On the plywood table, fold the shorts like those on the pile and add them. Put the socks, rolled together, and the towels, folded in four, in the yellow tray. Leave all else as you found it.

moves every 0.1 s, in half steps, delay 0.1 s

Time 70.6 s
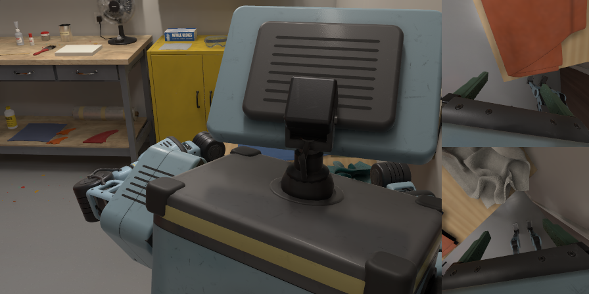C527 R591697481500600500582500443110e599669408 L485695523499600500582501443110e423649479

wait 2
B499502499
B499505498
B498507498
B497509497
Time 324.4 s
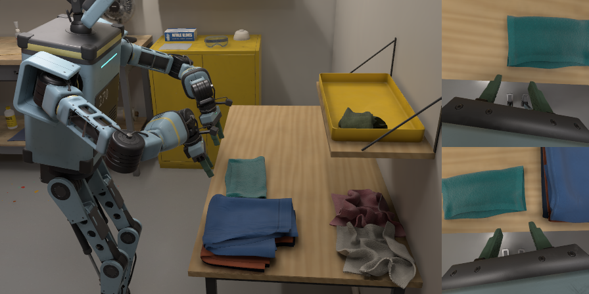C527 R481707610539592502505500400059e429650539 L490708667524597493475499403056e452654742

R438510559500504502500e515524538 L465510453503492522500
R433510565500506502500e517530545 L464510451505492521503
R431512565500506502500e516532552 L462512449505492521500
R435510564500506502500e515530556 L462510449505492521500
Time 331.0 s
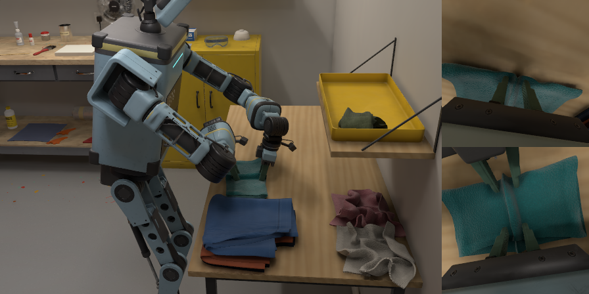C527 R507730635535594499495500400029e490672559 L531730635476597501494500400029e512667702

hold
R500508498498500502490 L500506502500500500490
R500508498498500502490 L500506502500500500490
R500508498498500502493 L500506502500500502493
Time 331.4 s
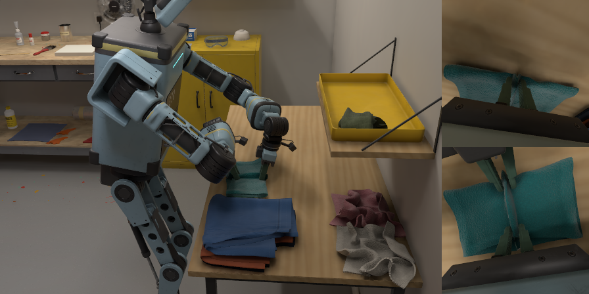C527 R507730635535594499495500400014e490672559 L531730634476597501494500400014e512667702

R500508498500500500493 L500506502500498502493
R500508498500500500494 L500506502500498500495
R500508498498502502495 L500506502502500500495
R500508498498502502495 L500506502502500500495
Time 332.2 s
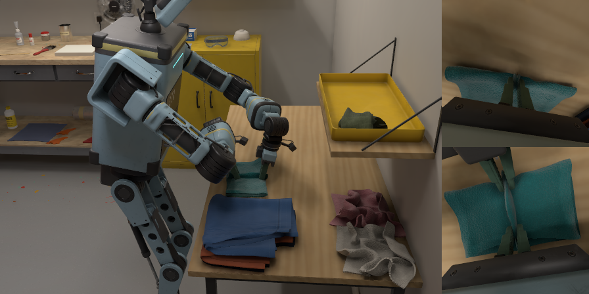C527 R507730635535594499495501400009e490672559 L531730634476597502495500400010e512667702

R498484498 L500482500
R498470498 L502466500
R498456500e515480501 L502454498
R498450500498498500500 L500448500500498500500
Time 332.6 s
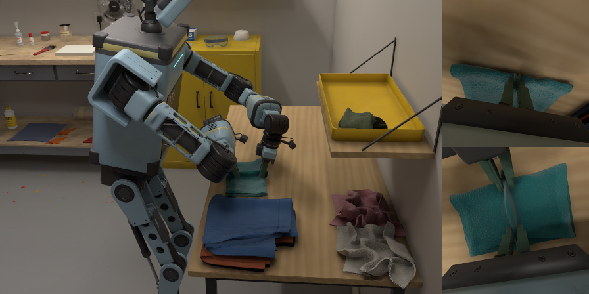C527 R507725635534594499495501400009e491670558 L531725634476597502495501400009e513665703

R500446502 L500446500e514476509
R502442502500496500500 L504440501498494502500e516472507
R504436499500492500500 L506434501499492504500
R507428496500492502500 L508426500501490504500
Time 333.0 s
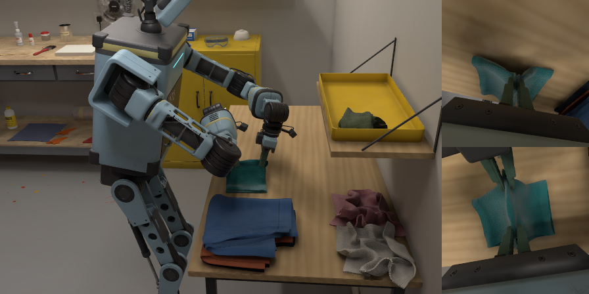C527 R508713635535594499498500400009e495664558 L531713635475597501498500400009e516660705

R509428494500492502500 L511426502501490504500
R513436493500490500500 L515436503500490502500e518462506
R515450493498488500500 L517448504498490502500e521456510
R519464492498482500500 L519464504497482503500e511470514
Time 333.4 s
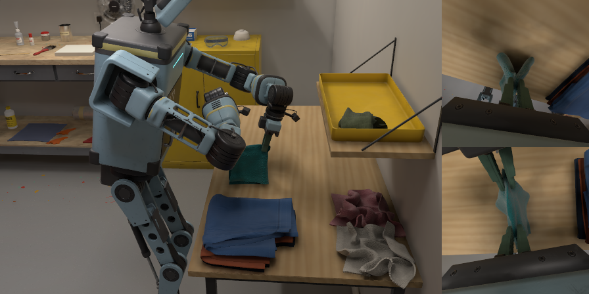C527 R510698634535594502505500400009e498658557 L533698635474596499504500400009e520652706

R523476491496474499500 L522476505494472501500e504490520
R526482490495468497500 L524482505494468499500
R530484487493468497500e505464470 L525486509494468499500
R535484484493470497500 L529484510494468499500
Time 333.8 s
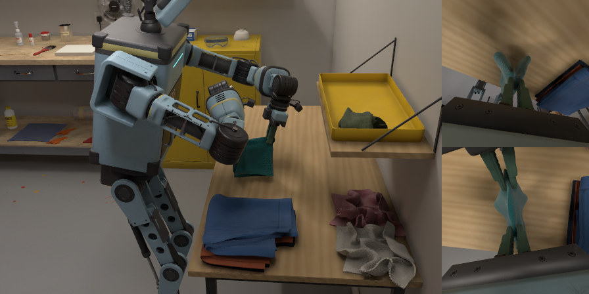C527 R515693632535593506524497403009e500651551 L538693636474596490524496403009e520651711

R539486481495468497500 L531486509492468500500
R541490480495468497500 L531490509492470502500
R543490480495468495500 L531490509494470499500
R541492482493470497500 L531492509494468499500
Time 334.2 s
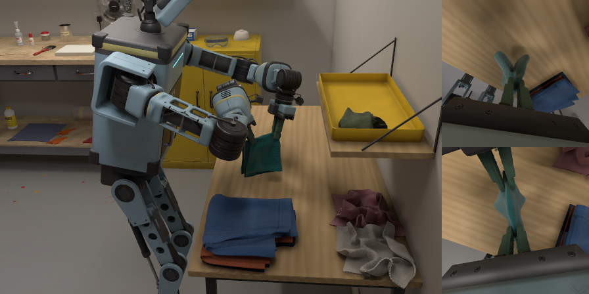C527 R524690628536593510546492411009e499645545 L545689638477595479545491411009e519651715

R542494484493468497500 L528494508494468499500
R542496486495468497500 L528496508494468499500
R542498484495468495500 L526498504494468499500
R542498486492470494500 L523498503493470495500
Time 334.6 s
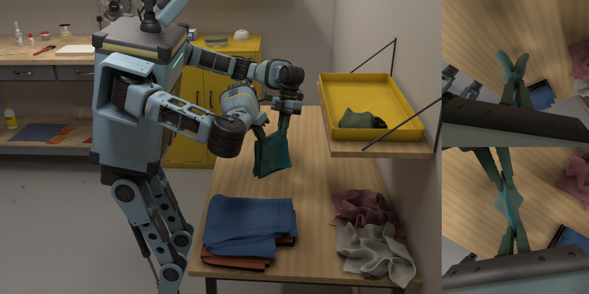C527 R533688625535592515565488425009e498641540 L551688640484594470565487425009e518652719

R544500488492470492500 L523500503494470491500
R547500489492470492500 L523500503495468489500
R550500487492470492500e500482492 L523500501495468489500
R550500487494468491500e501482494 L525500501496468491500
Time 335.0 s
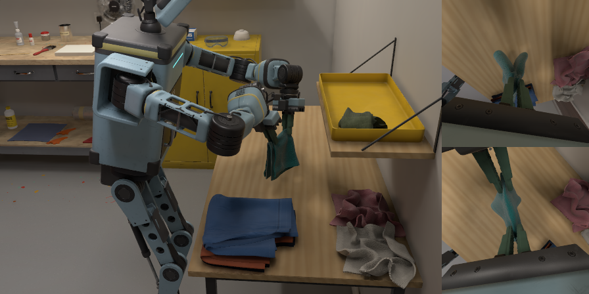C527 R543688622537591518579480442009e498638539 L556688640498593464579480442009e517654723

R551500488494468491500 L523502501494468491500
R549500489491470490500 L521502501495468489500
R547500491491470490500 L519500504495468489500
R541500493494470491500 L519500504495468489500
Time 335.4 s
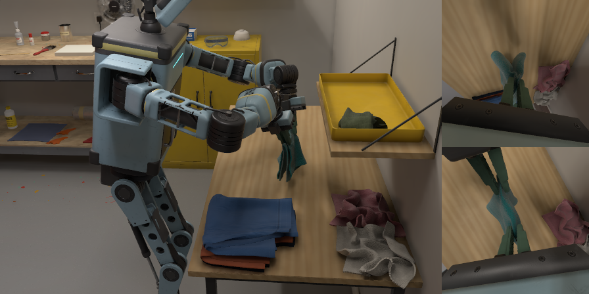C527 R554688619538590522588471462009e498636538 L561688641513592463588472462009e515656726

R535500492494470491500 L517500502496470491500
R529500493491470490500 L515500501496470491500
R521500495492472492500 L511498502496470491500
R510500498495482495500 L505500503496480493500
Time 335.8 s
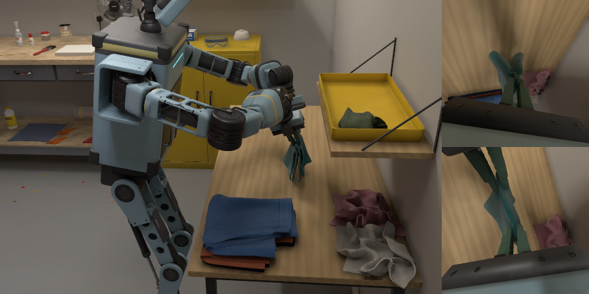C527 R561688618539588526592464484009e499635539 L564688641528589464592464484009e514658726

L502500502
hold
hold
hold
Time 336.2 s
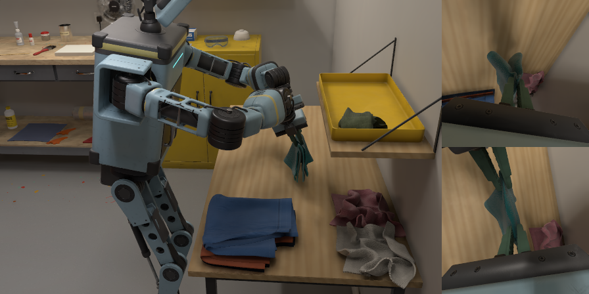C527 R562688618539588527592463489009e499635538 L565688641533588465592462490009e513659727

hold
hold
hold
hold
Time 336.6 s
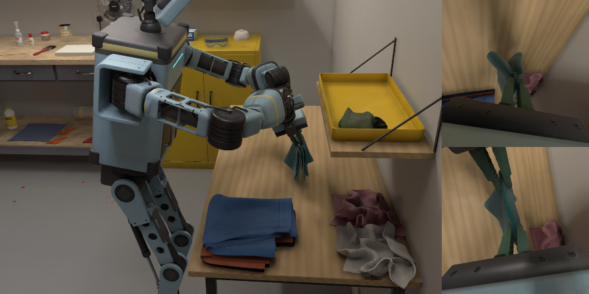C527 R562688618539588527592463489009e499635538 L565688641532588465592462490009e513659727

hold
hold
hold
hold
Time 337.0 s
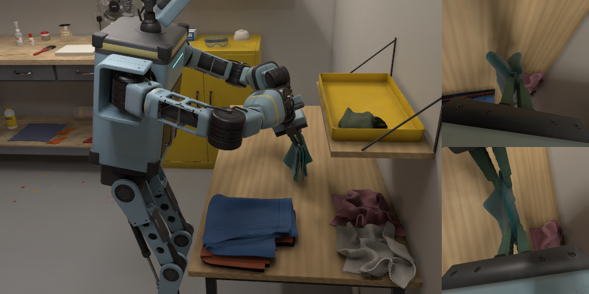C527 R562688618539588527592463489009e499635538 L565688641532588465592462490009e513659727

hold
hold
hold
hold
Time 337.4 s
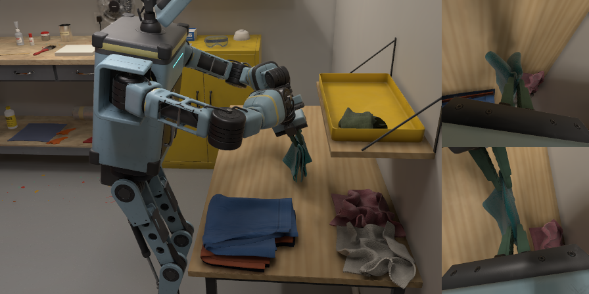C527 R562688618539588527592463489009e499635538 L565688641532588465592462490009e513659727

hold
hold
hold
hold
